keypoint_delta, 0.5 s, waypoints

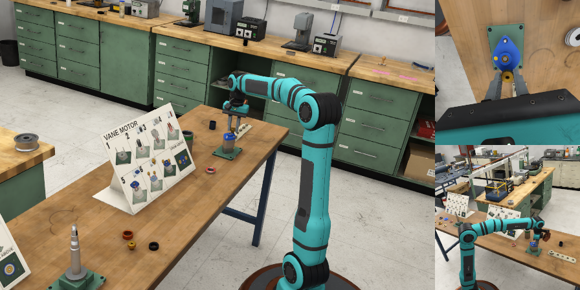R 160 811 1840, 0 100 0, -96 0 28, 25. Camera 924, 5 44 90, 99 -11 0

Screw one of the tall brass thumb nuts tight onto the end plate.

R499500500460499492542499507
